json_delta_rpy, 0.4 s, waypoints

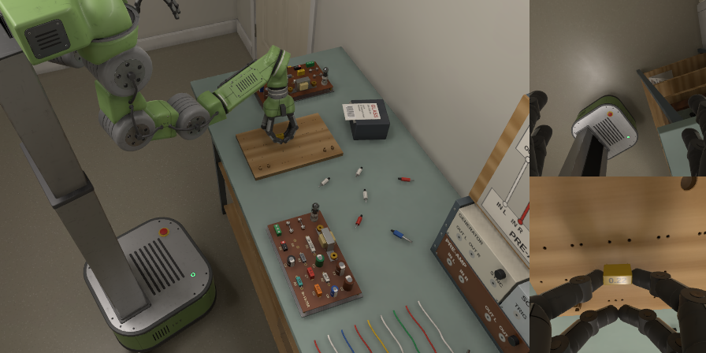R 503 -228 65, -8 -25 -97, 94 -34 0, 21, tips 18 -18 146, 18 19 147, -18 7 143, -18 -7 142. L 441 448 190, 0 0 -100, 80 -60 0, 126, tips 18 74 147, 18 -74 147, -18 -74 147, -18 74 147. Base. Camera -131 -1034 1124, 37 52 -77, 81 -58 -1

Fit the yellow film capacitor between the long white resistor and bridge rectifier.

{"right": {"position": {"x": -59.1, "y": -92.6, "z": 14.5}, "rotation": {"roll": 0.0, "pitch": 0.0, "yaw": -25.8}, "grip": 0.05, "thumb": {"thumb_x": 0.0, "thumb_y": 10.2, "thumb_z": -3.6}, "index": {"index_x": 0.0, "index_y": -14.5, "index_z": -4.7}, "middle": {"middle_x": 0.0, "middle_y": -1.0, "middle_z": -0.8}, "ring": {"ring_x": 0.0, "ring_y": 1.0, "ring_z": -0.4}}, "left": {"position": {"x": -0.6, "y": -0.7, "z": 0.4}, "rotation": {"roll": 0.1, "pitch": 0.0, "yaw": 0.0}}}
